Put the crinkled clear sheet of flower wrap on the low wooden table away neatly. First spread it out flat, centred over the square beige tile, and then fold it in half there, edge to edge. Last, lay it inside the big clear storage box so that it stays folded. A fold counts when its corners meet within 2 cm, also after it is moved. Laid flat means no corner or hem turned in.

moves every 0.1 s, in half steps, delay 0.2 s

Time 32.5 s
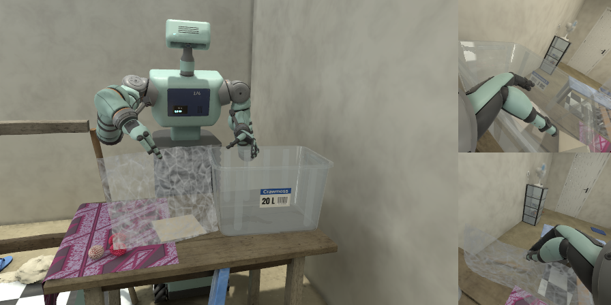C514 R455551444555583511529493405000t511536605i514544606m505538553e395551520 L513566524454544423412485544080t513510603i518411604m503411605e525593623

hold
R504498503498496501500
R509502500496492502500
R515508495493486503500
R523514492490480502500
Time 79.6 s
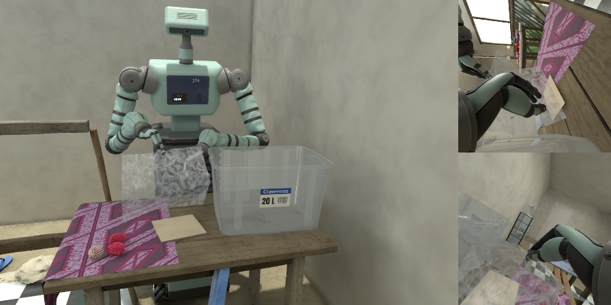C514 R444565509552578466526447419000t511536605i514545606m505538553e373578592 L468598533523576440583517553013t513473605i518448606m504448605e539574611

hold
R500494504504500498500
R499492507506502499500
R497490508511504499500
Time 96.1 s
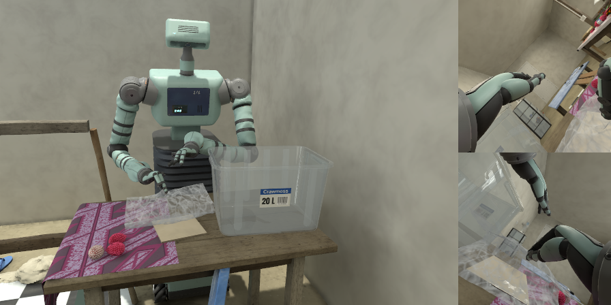C514 R445602508557559443523421443000t511536605i514545606m505538553e370588604 L462581502501571430508570571029t554425573i522386588m503380595e524585589

Lt496499501i501504504m500513509
Lt494508510i502510510m501559517
Lt488514515i502521515m501588489
Lt481516512m501572456
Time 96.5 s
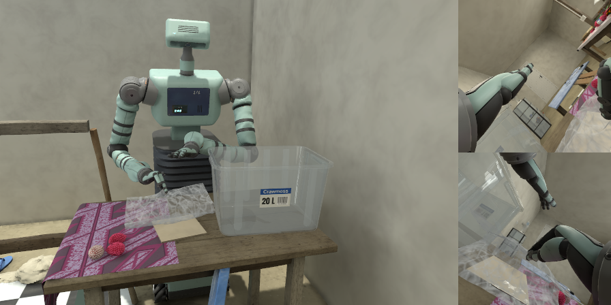C514 R445602508557559443523421443000t511536605i514545606m505538553e370588604 L462581502501571430508570571014t548417567i523386588m504394602e524585589

Lt484512507m501535450
Lt490508504i500507503
Lt497502499i500505503
Lt499502500m500500497
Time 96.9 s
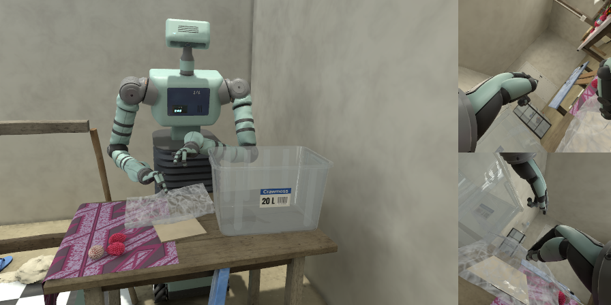C514 R445602508557559443523421443000t511536605i514545606m505538553e370588604 L462581502501571430508570571000t529432579i524404600m505466557e524585589

L503496505502500499500
L504496514504502500500
R501496502 L506496528506504499500m500500499
R501494502502502504500 L513496547509504500500
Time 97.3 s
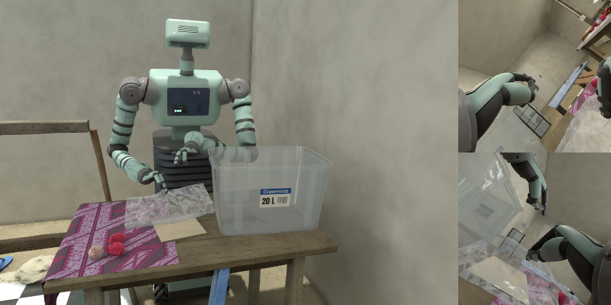C514 R445602508557559443523421443000t511536605i514545606m505538553e370588604 L462581504500573431509568572000t528434579i524407602m505466554e525585590

R500490500507502506500 L519496564513506500500
R502484499510504507500e498500492 L521498574517508499500e528508542
R503480496513504509500e499500487 L520506575519510498500e532504540
R502478495518506511500e502502481 L514526568522512499500e535502541
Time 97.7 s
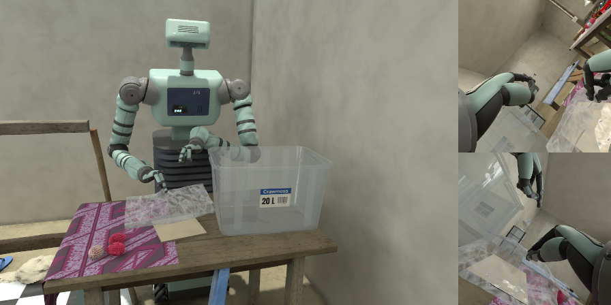C514 R445600508554563445525425439000t511536605i514545606m505538553e370588604 L466581517497579439513561578000t528434579i524407602m505466554e529587598

R502476495522506514500e507506477 L508546556522516501500
R501472493523508516500e513508472 L502562541522518501500
R501472493523508516500e521510468 L497570528522516501500
R502474495523508516500 L493570514520510500500
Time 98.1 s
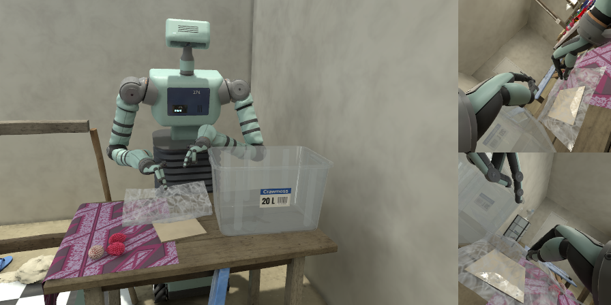C514 R445596507545576453528438427000t511536605i514545606m505538553e372589599 L467591529491588453522548585000t528434579i524407602m505466553e538587606

R503476496522506514500 L489566501518506496500
R500478496518504511500 L485560487514502493500
R498482496513504509500 L483552477512498492500
R499488498510504507500 L485542472510498493500e474500468
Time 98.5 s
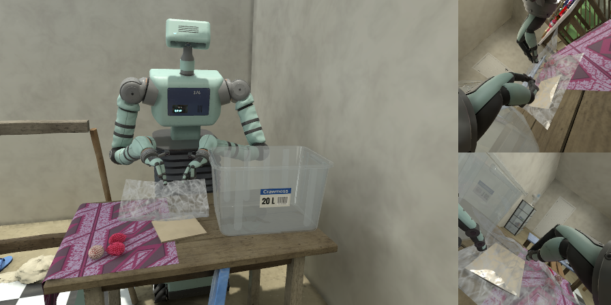C514 R445592506535587465530454417000t511536605i514545606m505538553e377591592 L465607530492593465528536589000t528434579i524407602m505466553e538587605

R500492500506502504500 L486534469508498494500e479496465
R501494502 L485524467e480496467
R501496502 L485516467e481494469
L487512467500500500500
